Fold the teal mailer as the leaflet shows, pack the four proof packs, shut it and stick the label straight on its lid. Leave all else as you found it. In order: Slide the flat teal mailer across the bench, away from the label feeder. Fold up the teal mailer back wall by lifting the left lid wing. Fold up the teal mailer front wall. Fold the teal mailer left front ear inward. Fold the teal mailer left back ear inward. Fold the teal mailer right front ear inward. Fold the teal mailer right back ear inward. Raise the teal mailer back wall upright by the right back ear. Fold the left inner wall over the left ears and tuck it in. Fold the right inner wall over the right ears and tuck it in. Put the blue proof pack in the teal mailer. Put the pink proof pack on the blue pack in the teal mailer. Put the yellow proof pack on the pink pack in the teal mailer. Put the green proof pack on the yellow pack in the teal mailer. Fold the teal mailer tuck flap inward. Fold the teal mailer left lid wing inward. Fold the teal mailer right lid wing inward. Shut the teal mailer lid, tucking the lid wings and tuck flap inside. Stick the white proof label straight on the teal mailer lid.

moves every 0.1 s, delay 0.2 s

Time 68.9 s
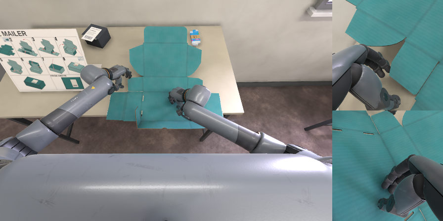C565 R516667337501600498441502581020t517528624i525564625m506565625r486565621e595609259 L447662367505599510458512410048t517486623i526421625m506421624r485421621e399600260 E500565

Ri500505501 L503491487
Rm500501500 L504490487500500499500
L510488485501500499500
L516487483
L522488485501500499500
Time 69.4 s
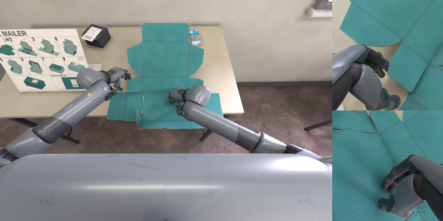C565 R516667337501600498441502581020t517528624i525564625m506565625r486565621e595609259 L448657359506599512458513410048t517486623i526421625m506421624r485421621e396599253 E500565

Ri501506501 L527490489502501499500
Rm500501500 L530494494
L532498500500499500500
L533503505499493500500
L534508508499487500500i500499500
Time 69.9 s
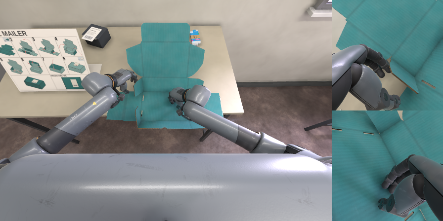C565 R516667338501600498441502581021t517528624i525565624m506565625r486565621e595609259 L460651352507599515458516411048t517486623i526422625m506421624r485421621e400603248 E500565

L532513510499485500500
L528516512499485501500
Rm500500501 L522517512499486501500
L516517511499488500500i500499500
L510517510499492500500
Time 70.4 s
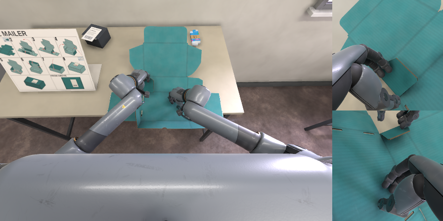C565 R516667337501600498441502581021t517528624i525566624m506566624r486565621e595609259 L476655356503599514478515404048t517486623i526422625m506421624r485421621e420615251 E500565

Ri500505502 L506514509500496500500i500499500
Rm500499501 L503509506500498500500
L501503502
L498495495
L497488489
